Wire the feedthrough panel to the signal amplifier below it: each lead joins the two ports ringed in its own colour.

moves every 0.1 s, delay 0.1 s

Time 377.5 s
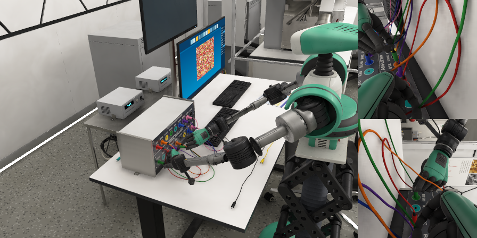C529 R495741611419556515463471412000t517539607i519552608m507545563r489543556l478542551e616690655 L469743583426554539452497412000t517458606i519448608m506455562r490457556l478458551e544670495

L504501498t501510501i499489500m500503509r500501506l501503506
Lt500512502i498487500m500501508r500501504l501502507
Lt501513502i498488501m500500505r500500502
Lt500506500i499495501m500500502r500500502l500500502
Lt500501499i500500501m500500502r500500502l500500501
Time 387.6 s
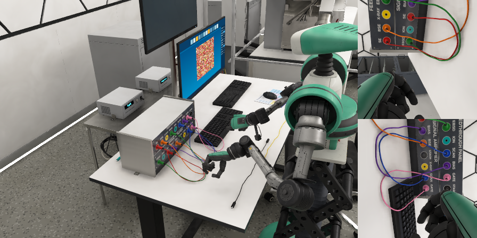C529 R564730633504575566401496511008t517531607i518564608m506543574r490541566l479539560e642697664 L520731542454571447579506438008t518470606i518436608m506457574r490460566l478461560e589700471

R540506509497519499500e517503501 L520504489500483497500
R539507508497517500500e520504500 L521505489500484497500
R537509507497516500500e534516487 L521506488500486497500
R538512507497515499500e547524475 L525509485500490498500
R542515507497516499500e551518474 L531513482
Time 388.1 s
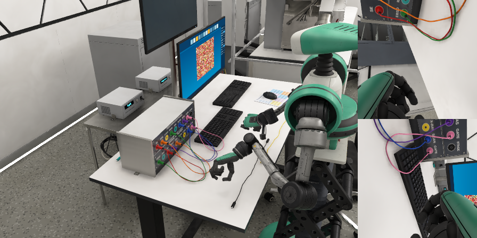C529 R585734637524579557409497541008t517531607i518564608m506543574r490541566l479539560e654701662 L531734535475573436593501464008t518470606i518436608m506457574r490460566l478461560e595706477

R541517506498513500500e547509480 L533517482
R534520504499508500500e542503484 L529518484
R524521502500504500500e534501485 L521518489
R514519500e525501485 L513516493
R507514499e516501488 L507511496
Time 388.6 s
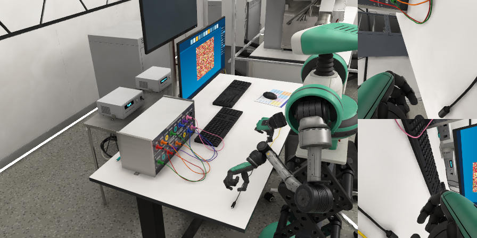C529 R604743639534581548419500558008t517531607i518564608m506543574r490541566l479539560e677706651 L546742527478573436595501468008t518470606i518436608m506457574r490460566l478461560e603701468

R503507500e507501494 L503505498
hold
R500500500
hold
R499503499 L499503501
R498509499e504504490 L498509503
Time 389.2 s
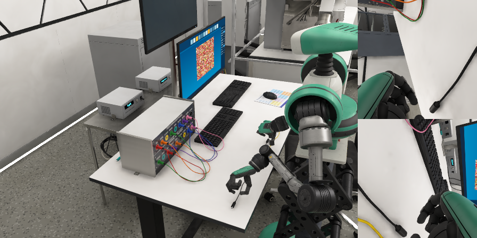C529 R606746639534581548419500558008t517531607i518564608m506543574r490541566l479539560e681706648 L548745526478573436595500468008t518470606i518436608m506457574r490460566l478461560e605700467

R498515499e506505486 L498515504
R499518499 L498518504
R499518499 L499518503
R499516500 L499516502
R499512500 L500512501
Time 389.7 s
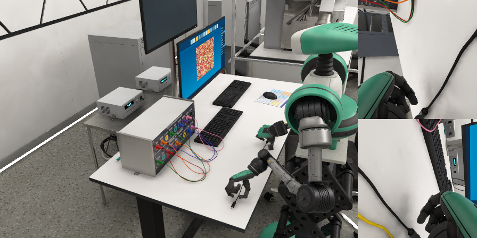C529 R605754638534581548419500559008t517531607i518564608m506543574r490541566l479539560e682708644 L547753527478573435595500468008t518470606i518436608m506457574r490460566l478461560e605703469

R499509500 L500509501
R500505500 L500506500
R500502499i500499500
hold
L500501500499500499500
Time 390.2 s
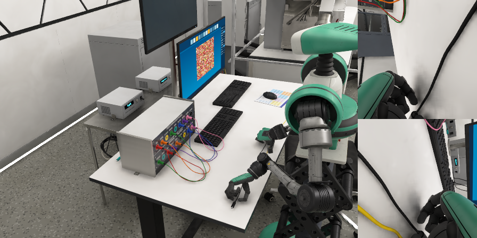C529 R605757638534581548419499559008t517531606i518564608m506543574r490541566l479539560e682708643 L547757528478573436595501468008t517470606i518436608m506457574r490460566l478461560e606704471

Rt501499500
hold
Rt501504500i501495500 Lt500495500i500505500
R501501498
L501501499
Rt500502500i500495500 Li501505500
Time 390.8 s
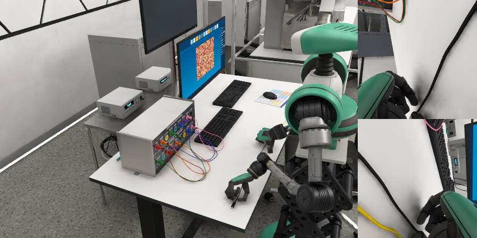C529 R605757638534581548419499559004t517533606i518561608m506543574r490541566l479539560e682708643 L547757528478573435595500468004t517466606i518439608m506457574r490460566l478461560e606704471

Ri500495500 Lt500499500i501505500
Rt500501500 Lt500499500
Rt500502500i500495500 Lt500498500i500505500
Rt500503500 Lt500497500i500505500
Ri500496500 Lt500497500
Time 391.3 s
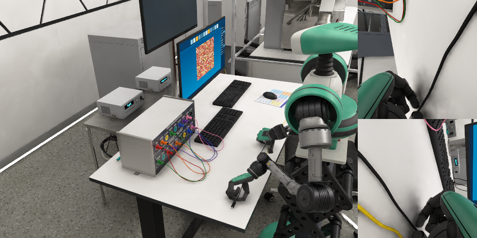C529 R605757638534581548419499559000t517536606i519556607m506543574r490541566l479539560e682708643 L547757528478573435595500468000t517464606i519444608m506457574r490460566l478461560e606704471

Rt500503500i500496500 Lt500497500i501505500
R501500499t500503500i500496500 L501500499t500496500
R501498499t500503500 L501498499t500496500i501505499
R501494499t500504500i501496499 L501495499t500495499i501505498
R500490500t500505500i501495499 L500490499t500495499
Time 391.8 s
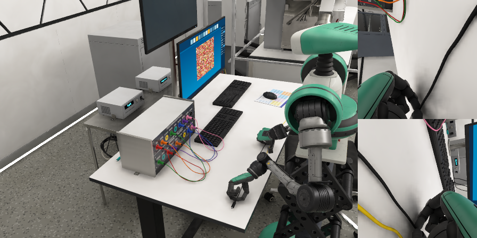C529 R605757638534581548419500559000t517539607i519553608m506543574r490541566l479539560e682708643 L547756528478573435595500468000t517460607i519448609m506457574r490460566l478461560e606704471

R500486500t500503499i500497499 L500485500t500497498i500503498
R500483500t500504497i500496497m500500499r500500499l500500499 L500482500t501494496i501506496m500500498r500500498l501499498
R500485500t501508495i502492495m500500497r500500497l501500497e502501496 L500485500t501491494i501509494m500500497r500500497
R500492500t501510494i502490494 Lm500500497l501499497
R500498500m500500497r500500497l501501497 Lm500500497r500500497
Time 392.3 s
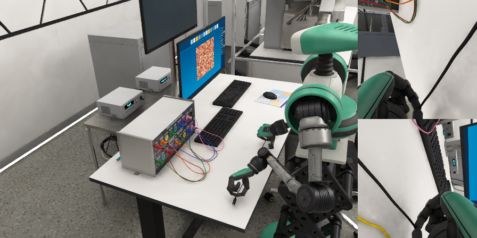C529 R605750638534581548419500558000t518540607i519553609m506543573r490541565l479539559e683708643 L547749528478573435595500468000t518460607i521448608m506456573r490460564l479461558e605703469

Rm500500497r500500497l501501497 Lm500500497r500500497l500500498
Rm500500497 Lm500500497r500500497l500500498
Rm500500497r500500497l500500498 Lm500500497r500500497l500500498
Rm500500497r500500497l500500498 Lm500500497r500500497l500499498
Rm500500497l500500498 L501500500m500500497l500499498
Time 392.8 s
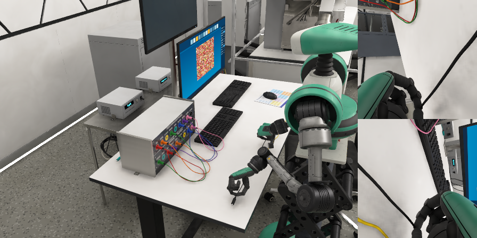C529 R605750638534581548419500558000t518540607i520552609m506544568r490540561l479540555e683708642 L547749527478573435595500468000t519460607i522449608m506456568r490460560l479460555e605703469

Rm500500497r500501497l500501498 Lm500500497r500499498l500499498
Rm500500497 Lr500499498l500499498
Rm500501498l500501499 Lm500499498
Rm500501498r500501499l500501499 Lr499499499
R499499500 L499499501
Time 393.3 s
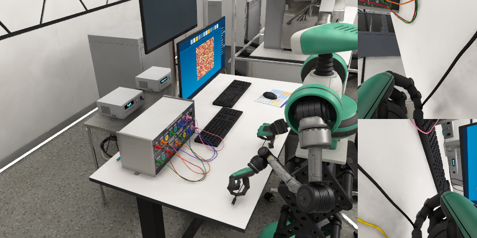C529 R605750638534581548419500558000t518540607i520552609m506544564r490541557l479541552e683708642 L547749527478573435595500468000t519460607i522449608m506456564r490459557l478459552e605703469

R493493502500497500500m500501499r500501499 L495494506500502500500r500499499
R486487505501494500500r499501499 L491488514500505500500r500498499
R480482507503489500500 L487483524499509500500
R476481507504484501500 L484481532498513500500
R473483507504482501500 L484483537497517501500
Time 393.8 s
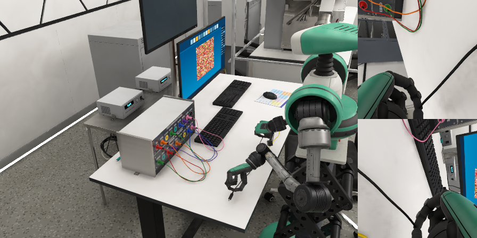C529 R600745640530580552414499551000t518540607i520552609m506545562r490543556l478542551e681708645 L544745533474573436592499461000t519460607i522449608m506455563r490457556l478458551e603705472

R473486507504482502500 L486486540497519501500
R474488507504481502500 L489489540497519501500e481504515
R474491505504481502500 L490492540498519501500e481503514
R474493505503481503500 L492495538498519501500
R475496505503482503500 L493497537498519501500
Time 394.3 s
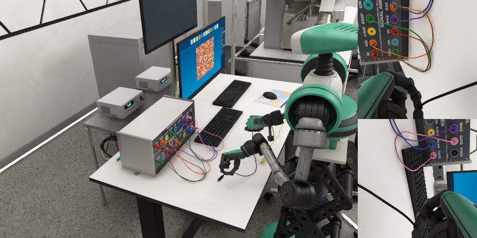C529 R585738644508576565402493520000t518540607i520552609m506545562r489543556l478542551e677704654 L537738554453568444575498434000t519460607i522449608m506455563r490457556l478458551e593708481

R475497505503482503500 L494498537498519501500
R475500504503481503500 L495500536498520501500
R475501504502481504500 L495501535498520502500
R475502504502481504500 L495501535499519502500
R475502505502481504500 L495502535499519502500
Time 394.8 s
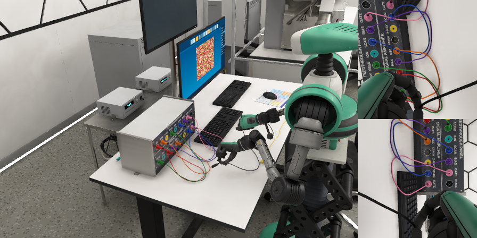C529 R571737646482572567402488486000t518540607i520552609m506545562r489543556l478542551e676698663 L533737574434564461548496413000t519460607i522449608m506455563r490457556l478458551e586709487

R476503506502481504500 L495502535499519502500
R476503507501482504500 L493503534499520502500
R476502507501482505500 L492503534499520502500
R475502508501481505500 L489503533499519502500
R475503509501481504500 L487503534500519502500
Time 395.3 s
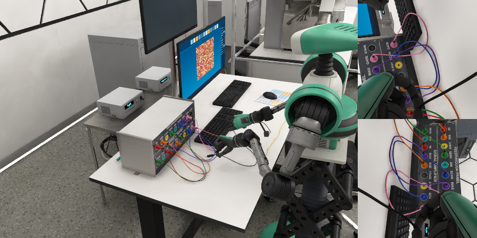C529 R557738649455567559413482455000t518540607i520552609m506545562r489543556l478542551e674691670 L530738593422560484516494401000t519460607i522449608m506455563r490457556l478458551e579708493

R474503510500481504500 L484503534500519502500
R474502510500481505500 L481504534500520502500
R473502511499481505500 L478505533500520502500
R472502513499482504500 L474505533500520502500
R470502514499482504500 L469505532501519502500
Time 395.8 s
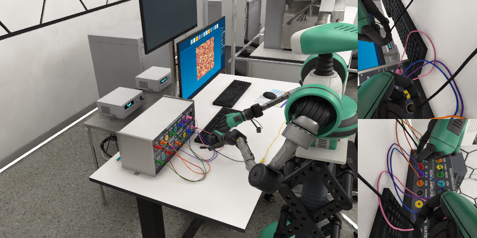C529 R543739653432561541435476428000t518540607i520552609m506545562r489543556l478542551e667687675 L521739613418556511482493402000t519460607i522449608m506455563r490457556l478458551e568703501

R469502515499482504500 L466505530501518502500
R469502515498483504500 L466504525501515501500
R471502514498486503500 L469503519501511501500
R477502511 L474502512
R483501508500497500500 L482501508500502500500
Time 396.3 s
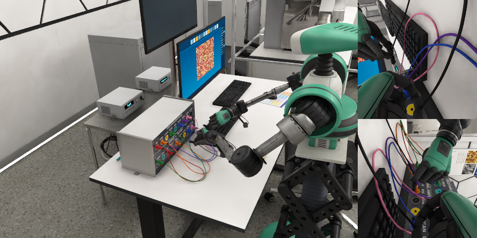C529 R526740660419557517461471413000t518540607i520552609m506545562r489543556l478542551e649683677 L506742629422553534455492411000t519460607i522449608m506455563r490457556l478458551e553690513

R491500504 L491500504
hold
R501499500500501500500
L500499499
hold
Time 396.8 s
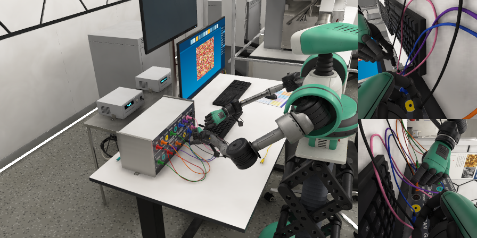C529 R522741662419556515463471412000t518540607i520552609m506545562r489543556l478542551e644683676 L501742631423553536454492412000t519460607i522449608m506455563r490457556l478458551e550686517

hold
hold
L499497501
L497495501
L496494501
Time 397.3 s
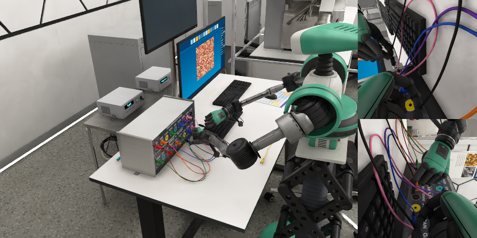C529 R522741662419556515463471412000t518540607i520552609m506545562r489543556l478542551e644683676 L501742631423553536454492412000t519460607i522449608m506455563r490457556l478458551e550686517

L495495500
L495497499
L495498498
L495499498
L495500498
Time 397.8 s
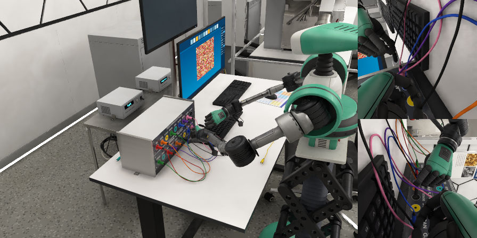C529 R522741662419556516463471412000t518540607i520552609m506545562r489543556l478542551e644683676 L498740631423553536454492412000t519460607i522449608m506455563r490457556l478458551e548683517

L495500498
L495499498
hold
hold
hold
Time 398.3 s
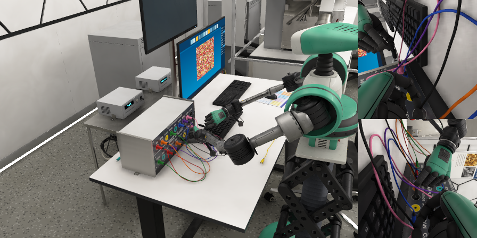C529 R522741662419556516463471412000t518540607i520552609m506545562r489543556l478542551e644683676 L496739630423553536454492412000t519460607i522449608m506455563r490457556l478458551e547681517

L500501501t501484489i500515489m500500501r500501501
L500502503t503475480i502522480l501500501
L500502505t505471475i504526475r500500501
R500500500 L500502505i506526474r500499500l501500500
L499502505m500500499r500499499l500500499
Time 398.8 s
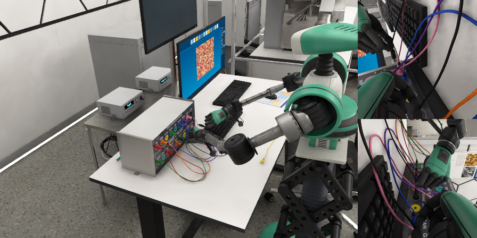C529 R522741662419556516463471412000t518540607i520552609m506545562r489543556l478542551e644683676 L496740631423553536454492412000t517459607i519448608m506455564r490458557l479458552e547682519

L498502505
L498502506
L498502506
L496501506
L493500504
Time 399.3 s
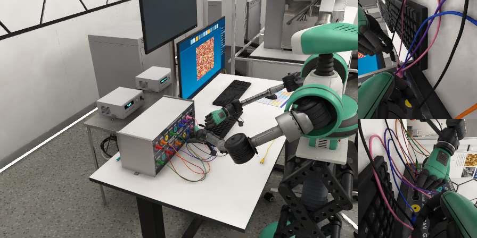C529 R522741662419556516463471412000t518540607i520552609m506545562r489543556l478542551e644683676 L497741633423553536453492412000t517459606i519448608m506455563r490457556l478458551e548683521

L491499502
L489499502i507527475
L488500503
L487500503i507527476
L487500503
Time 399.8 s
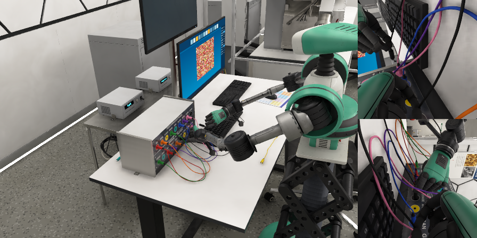C529 R522740662419556516463471412000t518540607i520552609m506545562r489543556l478542551e644683676 L496741634423553536453492412000t517458606i519448607m506455563r490457556l478458551e547681523

L486499503
L485498504
L483497505
L481497506t505473478
L497503502500500500500t505473479i506528479
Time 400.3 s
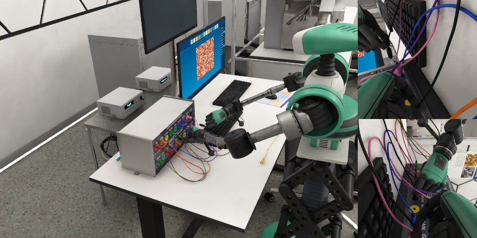C529 R523740661419556516463471412000t518540607i520552609m506545562r489543556l478542551e644683676 L495742634423553536453492412000t518458604i519446605m506455563r490457556l478458551e547679525

hold
Li507528478
L495500502t506474477
hold
hold
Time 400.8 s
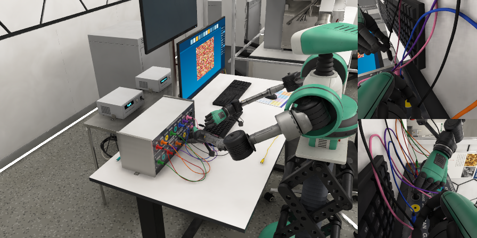C529 R522740662419556516463471412000t518540607i520552609m506545562r489543556l478542551e644683676 L496743634423553537453492412000t517457605i519446607m506455563r490457556l478458551e547681524

L495500501
L500500500
L505500498
Li507528476
hold
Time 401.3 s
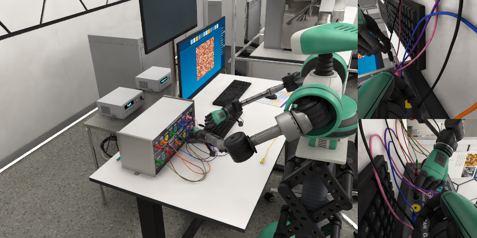C529 R522741662419556515463471412000t518540607i520552609m506545562r489543556l478542551e644683676 L497742634423553536453492412000t517457606i519446607m506455563r490457556l478458551e548682522

L502500500
Lt505476479i506527478
Lt506474476i507528475
Li507528476
Lt505478481i506524480m500500501r500500501l500500501
R502499499 L502500499t502492492i502510492m500501505r500502504
R506499497500500499500 L503500499t500508500i499494499m500501509r500502508l501502505
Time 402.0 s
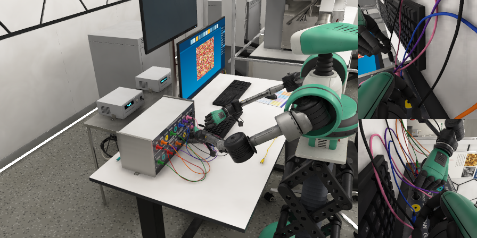C529 R522741662419556516463471412000t518540607i520552609m506545562r489543556l478542551e644683676 L497742634423553536453492412000t517457606i519447608m506455563r490457556l478458551e548682522

R511498495500500498500 Lt500512500i498489500m500501506r500501505l500502504
R517497491500499497500 L508500497t500513501i497488500m500500506r500500502l500501503
R524495487500499496500 L513498494500500500500i499493501m500500502r500500502l500500502
R530492483500500495500 L522498488501500499500t500502500i500499500m500500502
R535488481501500494500 L531496484502500498500t500499500m500500502l500500502
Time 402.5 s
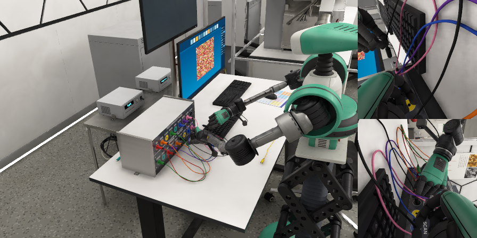C529 R529740658421560515462472412000t518540607i520552609m506545562r489543556l478542551e650680679 L500743632423553536453492412010t517471606i518435607m506457573r490459563l478460556e549685519

R535482480501500493500 L539493479503501497500r500500502l500500502
R532475481501501494500 L545488477505501496500
R521469485502501496500 L542484477506501496500r500501501
R509467489502501498500 L536481479506501496500l501500501
R499466494503501499500 L530477482506501496500
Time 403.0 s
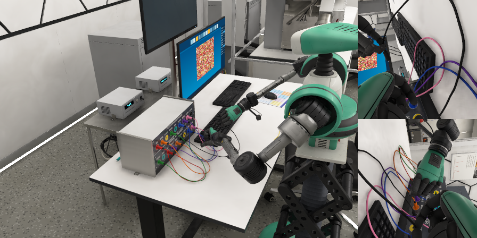C529 R545730649428567518458478412000t518540607i520552609m506545562r489543556l478542551e660663686 L520738622427555541452501413008t517470606i518436607m506457574r490459566l478460559e557693500

R488467499504502500500 L520465486506501495500
R476469505505502501500 L507454490507502494500
R466483510505502502500 L487453497507502494500l500501500
R461498514506503503500 L471463505507502494500
R463509515506503504500 L459482513507502494500
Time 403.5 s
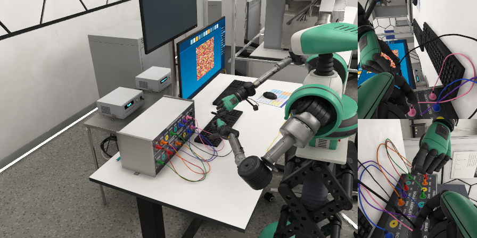C529 R537715650428565525456485412000t518540607i520552609m506545562r489543556l478542551e651648688 L527719615433556549450515415008t517470606i518436607m506457574r490460566l479461559e556686488

R467511515506502505500 L454501517507502494500
R473510513505501505500 L457510517505501495500
R478508510504501504500 L464510514504500497500
R485507507 L474508510
R490505505 L482507507501501499500
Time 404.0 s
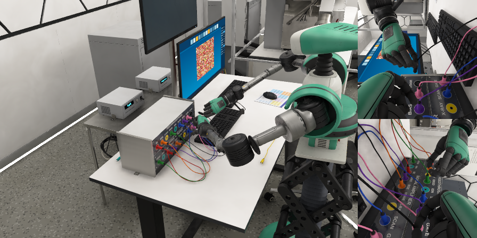C529 R521719657425557533453490412000t518540607i520552609m506545562r489543556l478542551e641657685 L506718624440557556450528418008t517470606i518436607m506457574r490460566l479461559e542668500

R495502503 L491504504
R498500501 L497501502500500500500
hold
hold
hold
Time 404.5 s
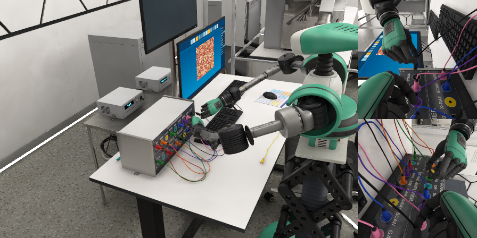C529 R518721659425556534453490412000t518540607i520552609m506545562r489543556l478542551e638659684 L501720626441557557450529419008t517470606i518436607m506457574r490460566l479461559e540662506

hold
R497500499
R493501498
R491501497
R492501497
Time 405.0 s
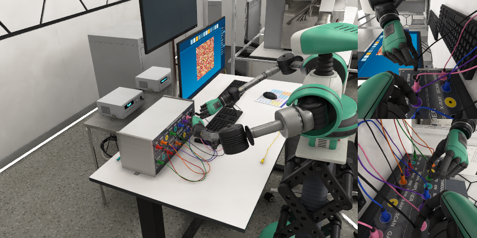C529 R516721658425556534453490412000t518540607i520552609m506545562r489543556l478542551e637659683 L501720626441557557450529419008t517470606i518436607m506457574r490460566l479461559e540663506

R492500496
R493500498
R495500501
R497500504
R499500506
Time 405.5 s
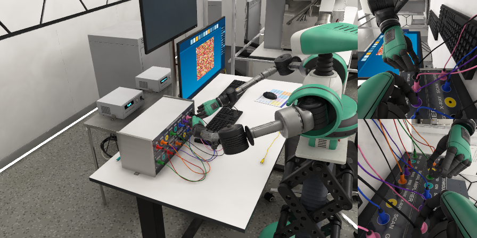C529 R513722658425556534453490412000t518540607i520552609m506545562r489543556l478542551e634660682 L501720626441557557450529419008t517470606i518436607m506457574r490460566l479461559e540663506

R499500506
R499499506
R498499506
hold
R498499504501501501500
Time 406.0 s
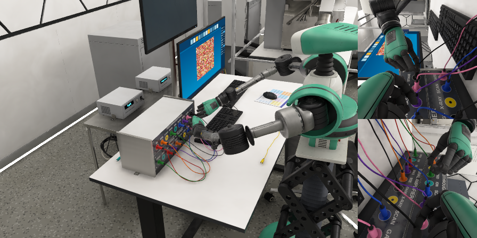C529 R512722660425557533454490412000t518540607i520552608m506545562r489543556l478542551e634660682 L502720626441557557450529419008t517470606i518436607m506457574r490460566l479461559e540663506

hold
hold
Rt501512493i501489493m500500501
R497498505t503521485i504481485m500499502r500500501l501500501
R497497507t505529475i506474475
R496497508t505529475i506474475m500499500
